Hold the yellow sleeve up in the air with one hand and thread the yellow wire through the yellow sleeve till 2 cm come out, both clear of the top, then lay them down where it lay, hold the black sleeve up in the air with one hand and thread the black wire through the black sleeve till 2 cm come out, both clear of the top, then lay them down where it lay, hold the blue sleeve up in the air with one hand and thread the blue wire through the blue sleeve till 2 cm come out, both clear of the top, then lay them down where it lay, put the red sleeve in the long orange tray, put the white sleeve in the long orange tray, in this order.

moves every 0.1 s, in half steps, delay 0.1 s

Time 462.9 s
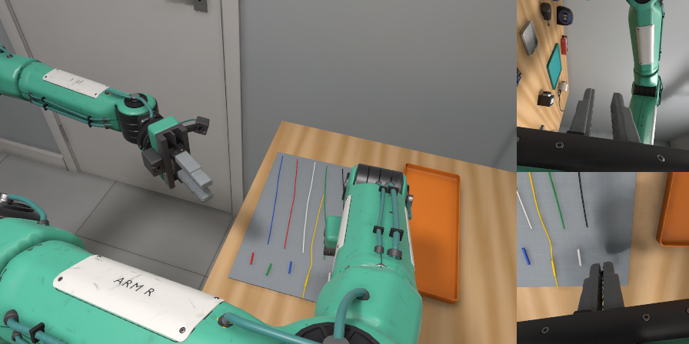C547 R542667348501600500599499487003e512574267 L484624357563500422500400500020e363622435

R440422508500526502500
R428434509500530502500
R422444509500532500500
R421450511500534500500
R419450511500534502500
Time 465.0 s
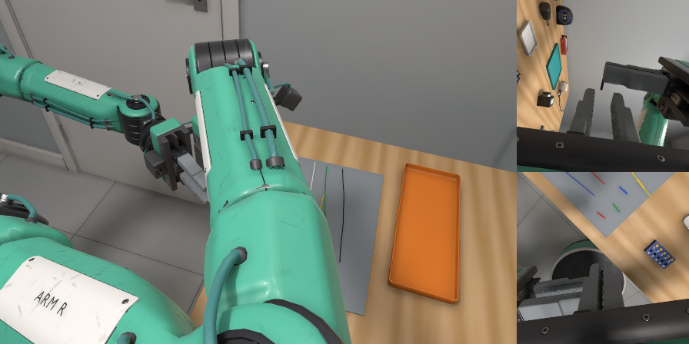C547 R492626355500600500563500422003e504560264 L485624356563500422500400500020e364622434

L519500477500500498497
R498498498 L515498477
L511498481
L505498488
L501498492
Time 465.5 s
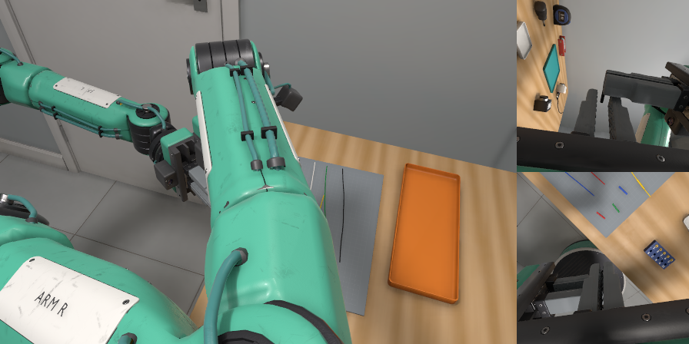C547 R492626355500600500563500422003e504560263 L490625351562499422500400500014e370623429

hold
L498498498502500500497
hold
L498498498500500500497
hold
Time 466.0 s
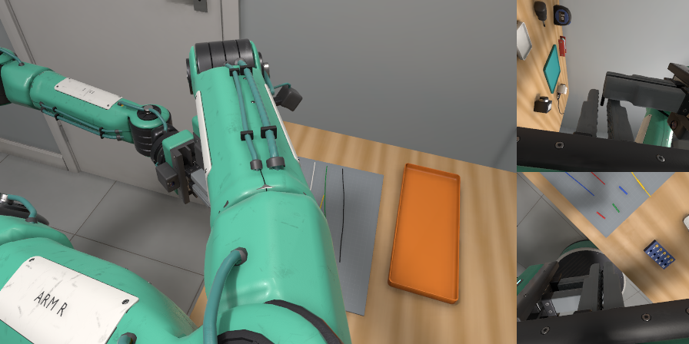C547 R492626355500600500563500422003e503560264 L490625350562500422500400500011e370623429

L498498498500500500497
hold
hold
hold
hold
R498498498500500500509 L496498500500500500507
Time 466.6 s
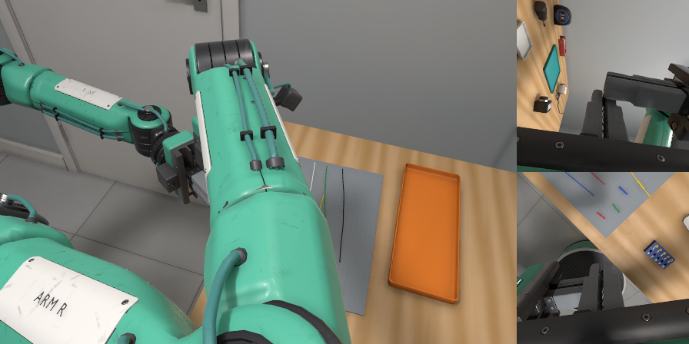C547 R492626355500600500563500422003e503560263 L490625350563500422500400500003e370623429

hold
hold
R496498500 L498498498
hold
hold
R500498500
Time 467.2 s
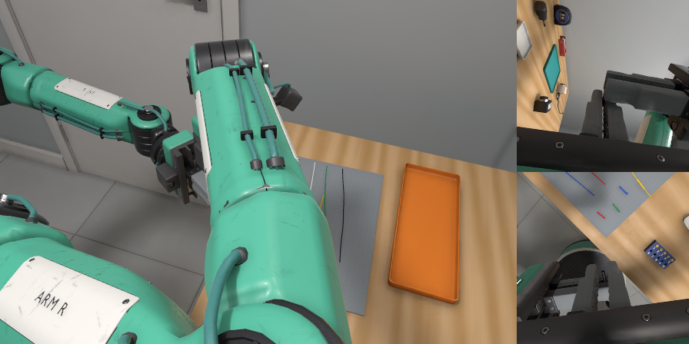C547 R492626355500600500563500422012e504560264 L490625350562500422500400500003e370623429

R506496506
R515494511
R521494517
R525502516500496500500
R533516512500488500500
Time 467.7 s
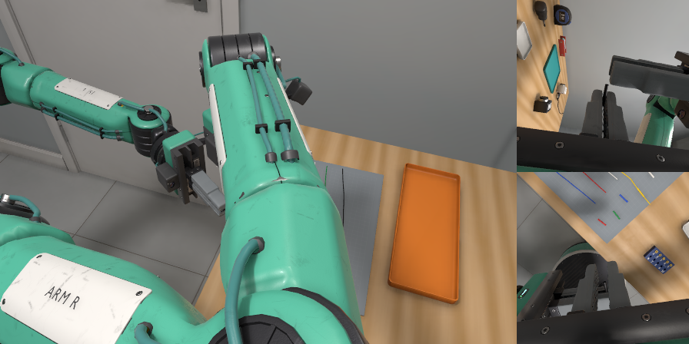C547 R496626358500600500563500423012e505561266 L490625350563500422500400500003e370623429

R545532509500478500500
R559546510500472500500
R569556512500468498500
R573560511500464498500
R573562513500464498500
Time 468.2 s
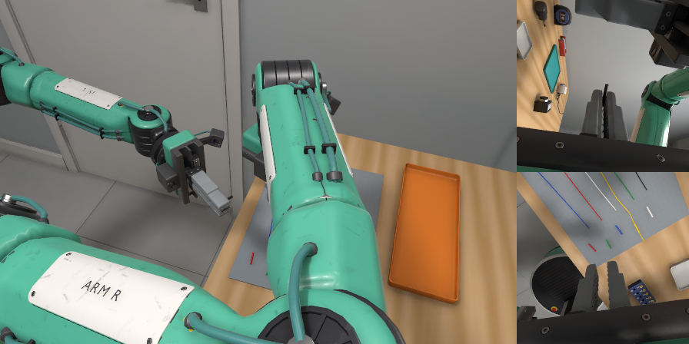C547 R512638362500600500580500440012e511568269 L490625350563500422500400500003e370623429

R571564515500466498500
R569570518500468498500
R567574518502472500500
R561574518502476500500
R553572521500480498500
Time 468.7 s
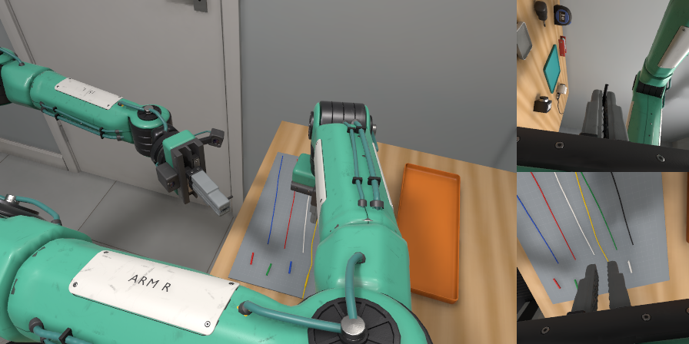C547 R532657367499600500594501466012e518580276 L490625350563500422500400500003e370623429

R545564519500484498500
R535554516500490498500
R523538511500494498500
R512524507502494498500
R506512504
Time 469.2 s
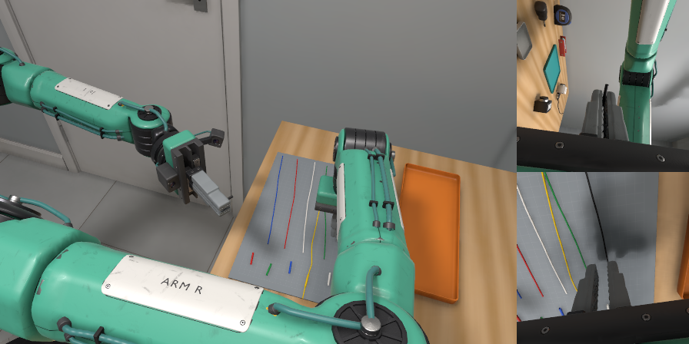C547 R542673371499600500597501478012e522594283 L490625350563500422500400500003e370623429

R502502500
hold
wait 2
R498500500
R500502504
R500506506
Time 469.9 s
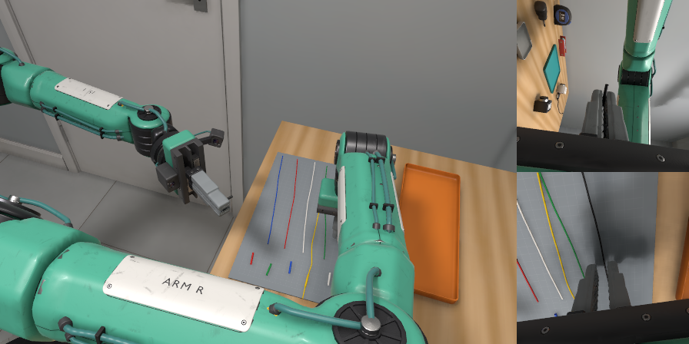C547 R543674372500600500598500479012e523596283 L490625350563500422500400500003e370623429

R502506506498500500500
R500506504
R500504504
R500504504
R500506502
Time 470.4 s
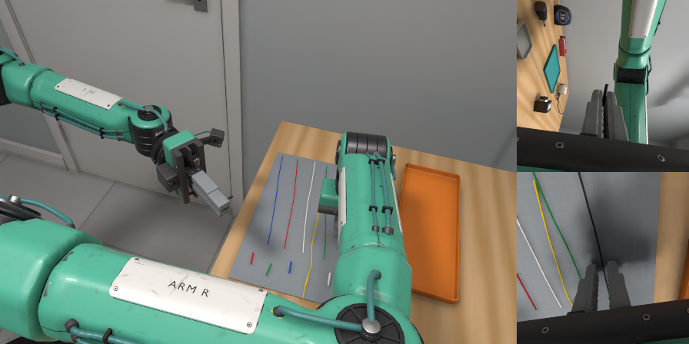C547 R544676373500600499598500479012e523600285 L490625350563500422500400500003e370623429

R498506500
R498504498
R498504498
R498504498
R498498498
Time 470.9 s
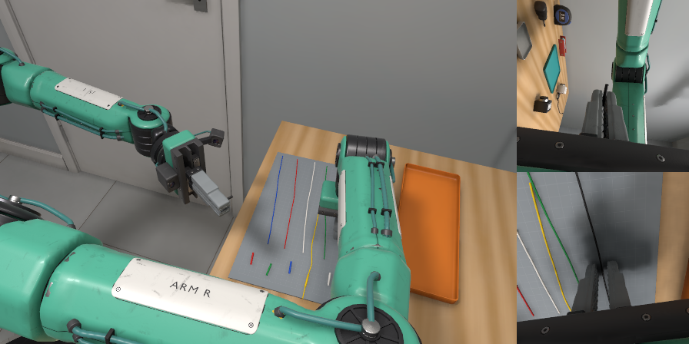C547 R544678374500600500598500479012e524601286 L490625350562500422500400500003e370623429

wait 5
R498498498500500500496
hold
hold
hold
R498498498500500498497
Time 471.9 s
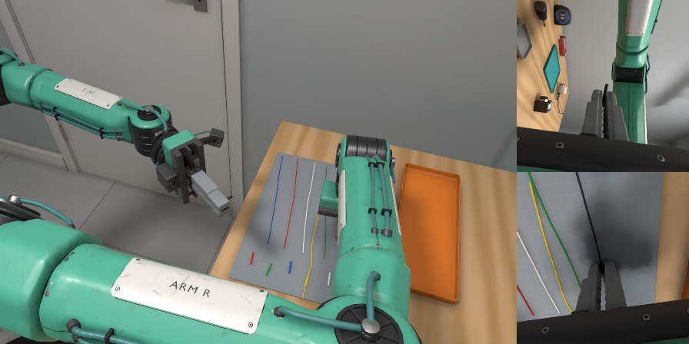C547 R544678374500600500598500479006e524601285 L490625350563500422500400500003e370623429

hold
hold
hold
R496486502500504500500
R494472504500506500500
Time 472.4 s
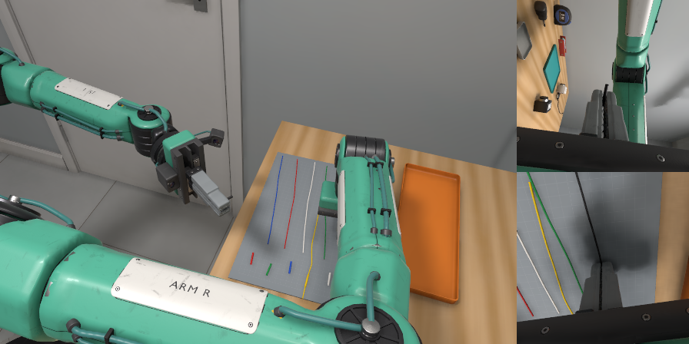C547 R544678374500600499598500478001e524601285 L490625350562500422500400500003e370623429

R492450507500508500500
R489432509498512502500
R483416509498518502500
R474410506498524502500
R462408498498528502500
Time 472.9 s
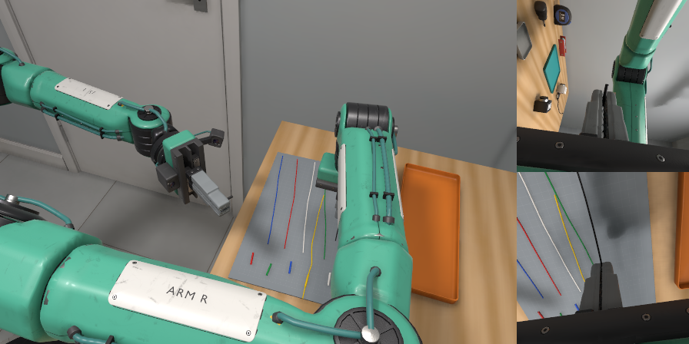C547 R541661376499600499594500466001e524601286 L490625350562500422500400500003e370623429

R451414493496530502500
R441420486496532502500
R433430480496534502500
R428438477496534502500
R428446475496534502500
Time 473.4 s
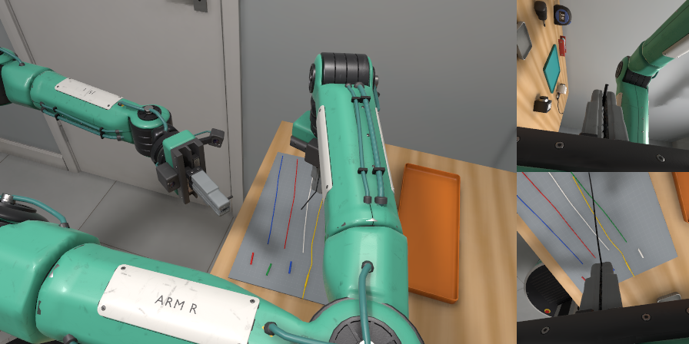C547 R526640373497600496580500440001e523597283 L490625350562500422500400500003e370623429

R434454476496532502500
R440458478498528504500
R446466477498522504500
R452476477498516502500
R461484478498510502500
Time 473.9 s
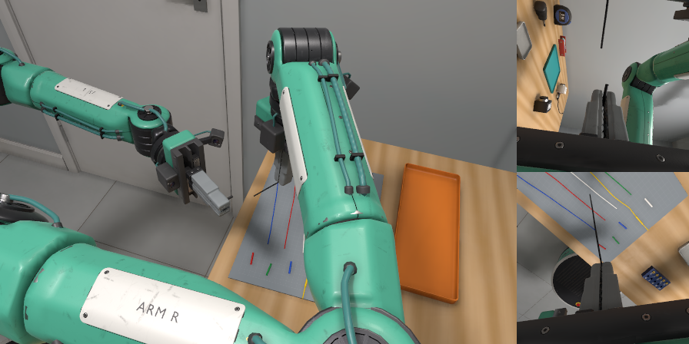C547 R510629367494600495562500421001e521589279 L490625350562500422500400500003e370623429

R469492482
R477496485500502500500
R485498489
hold
R496498498
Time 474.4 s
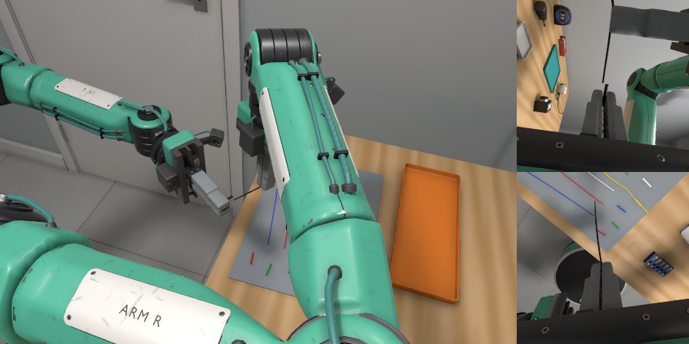C547 R504628363494600494558499419001e518584274 L490625350562500422500400500003e370623429

hold
hold
hold
hold
hold
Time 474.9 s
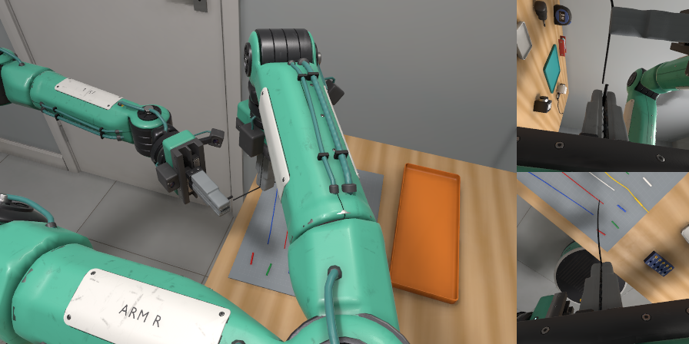C547 R504628363493600494559499419001e518583274 L490625350562500422500400500003e370623429

hold
hold
hold
hold
hold
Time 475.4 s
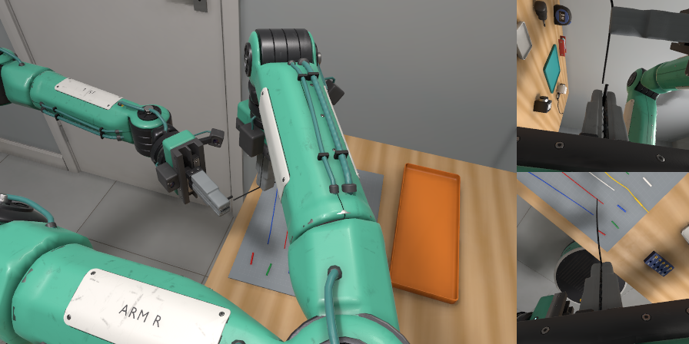C547 R504628363493600494559499419001e518583274 L490625350562500422500400500003e370623429

hold
hold
hold
hold
R500496500
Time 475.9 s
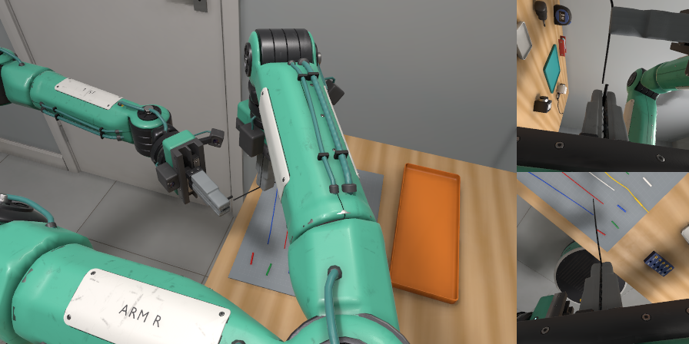C547 R504628363493600494559499419001e518583274 L490625350563500422500400500003e370623429

R502496502
R498494506
R494490506
R494492502
R494496498
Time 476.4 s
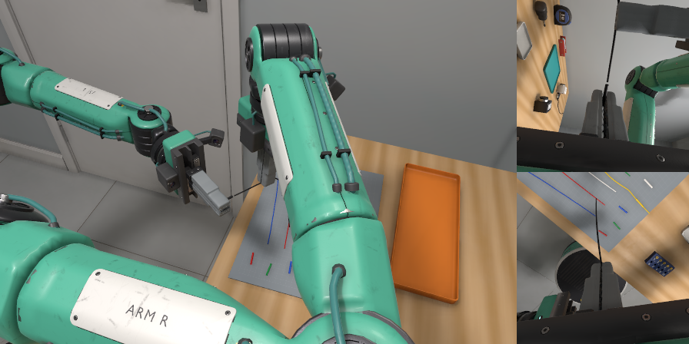C547 R505627364493600494559499419001e519586276 L490625350563500422500400500003e370623429

hold
R496498498
R494498496
R492498495
R492498495
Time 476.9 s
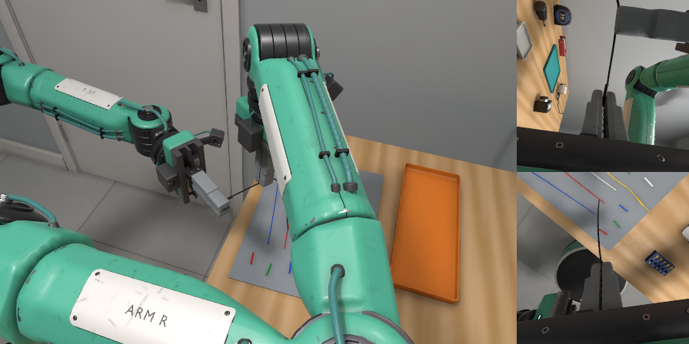C547 R504627364493600494559499419001e519585276 L490625350562500422500400500003e370623429

R492496495
R490496493
R490498493
hold
hold
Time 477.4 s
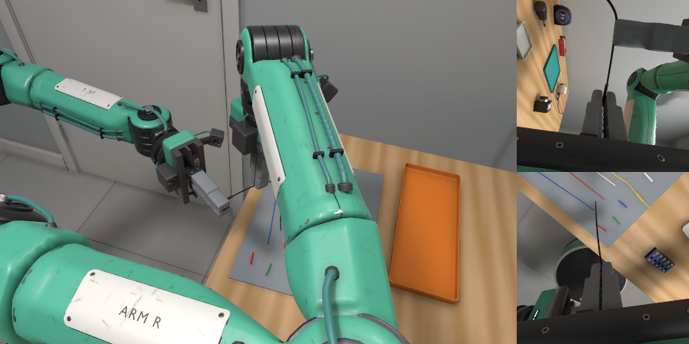C547 R502627363493600494559499419001e518584274 L490625350562500422500400500003e370623429

hold
hold
hold
hold
hold
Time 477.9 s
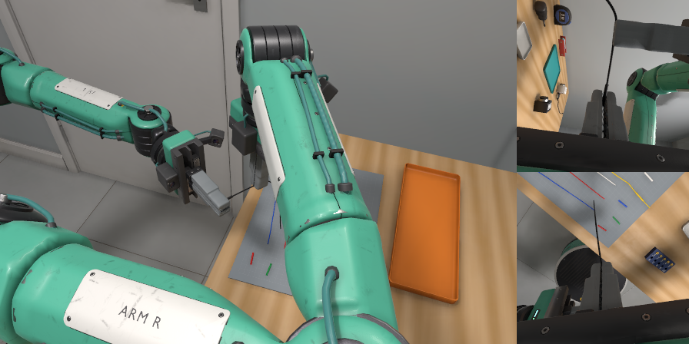C547 R502627363493600494559499419001e518584274 L490625350563500422500400500003e370623429

hold
hold
hold
hold
hold
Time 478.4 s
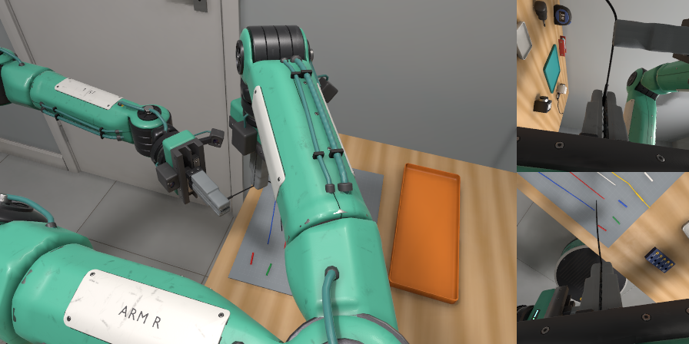C547 R502627363493600494559499419001e518584274 L490625350562500422500400500003e370623429

hold
hold
hold
hold
hold
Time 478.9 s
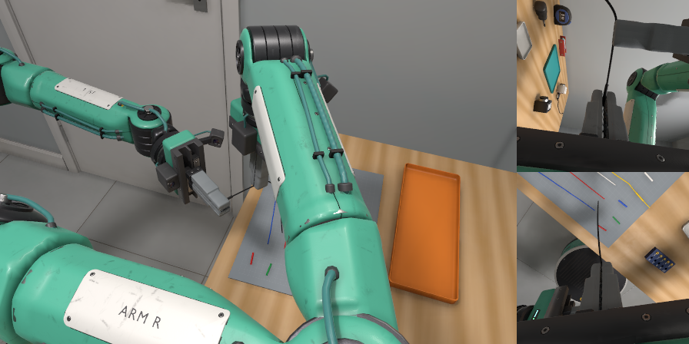C547 R502627363493600494559499419001e518584274 L490625350562500422500400500003e370623429

R492494495504496496500
R486494493506492494500
R481494487506494496500
R479496485
R479496485
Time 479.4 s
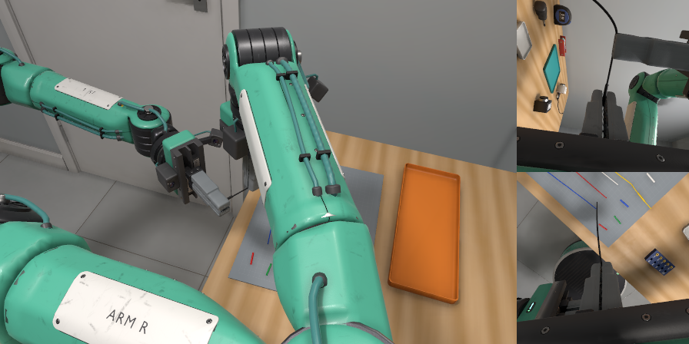C547 R499626361496600498562500421001e516581271 L490625350562500422500400500003e370623429

R479498485
R481498485
R483496487
R487496491
R492498495500498498500
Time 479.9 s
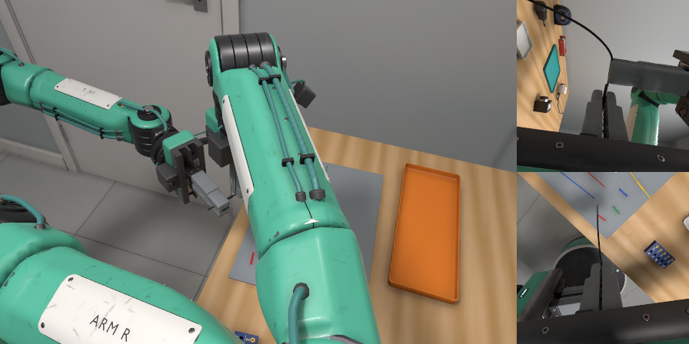C547 R495626357496600498562500421001e513577267 L490625350562500422500400500003e370623429

hold
R496498498500500500500
hold
hold
hold
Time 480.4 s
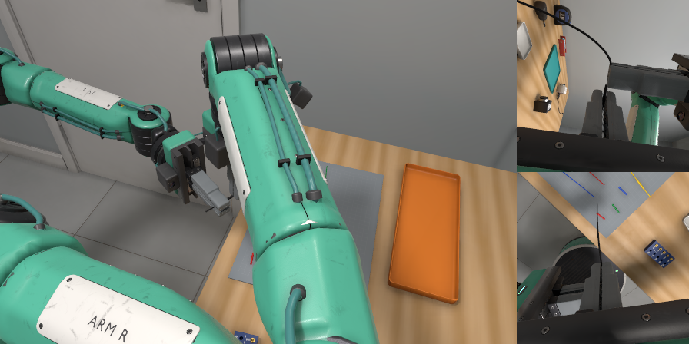C547 R494626357497600498562500422001e513577267 L490625350562500422500400500003e370623429

L498498498500500500517
hold
hold
hold
hold
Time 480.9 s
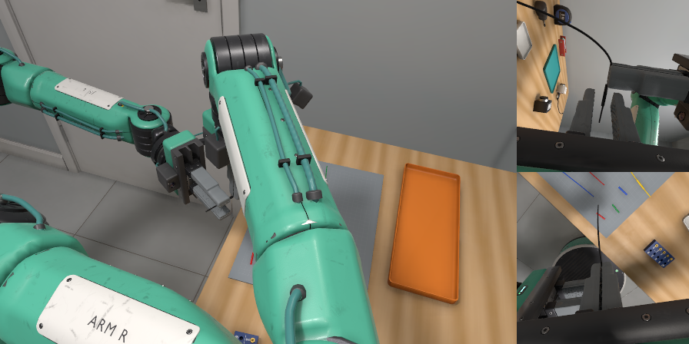C547 R494626357497600498562500422001e513577267 L490625350562500422500400500020e370623429

hold
hold
hold
hold
hold
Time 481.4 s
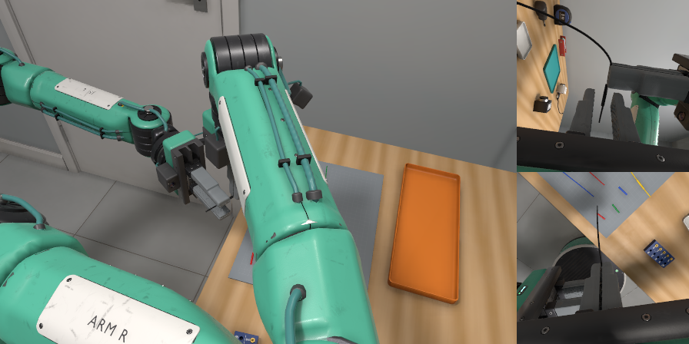C547 R494626357497600498562500422001e513577267 L490625350562500422500400500020e370623429

hold
hold
hold
hold
hold
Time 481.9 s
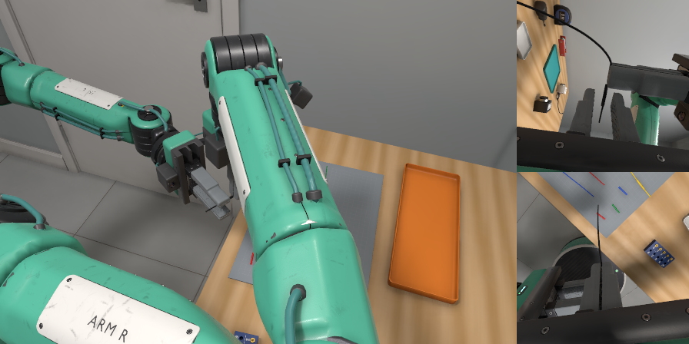C547 R494626357497600498562500422001e513577267 L490625350562500422500400500020e370623429

L494498502
L491498509
L485498515
R498498500 L479498519
R504498502500498500500 L475496524
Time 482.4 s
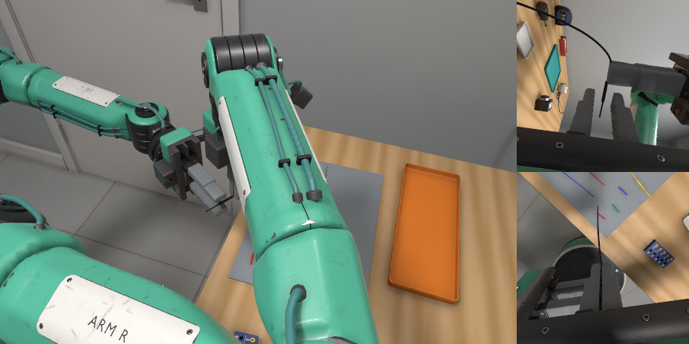C547 R494626357497600498562500422001e513577267 L488625352563500422500400500020e369623430

R514500505500496500500 L472498532
R527502512500494500500 L472498532
R539504520500490500500 L474498528
R556506524500486500500 L481498519
R568508528500484498500 L487498511
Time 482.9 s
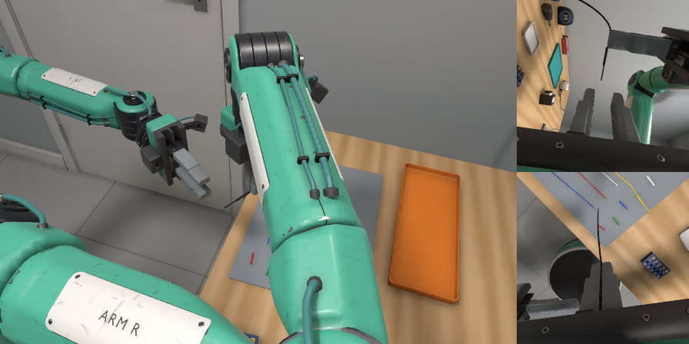C547 R502627361496600497567500426001e514579269 L482625360563500422500400500020e361623436

R574508531500482498500 L492498505
R578508535500482500500
R581510537500482500500
R580510535498480498500
R580508535498480498500
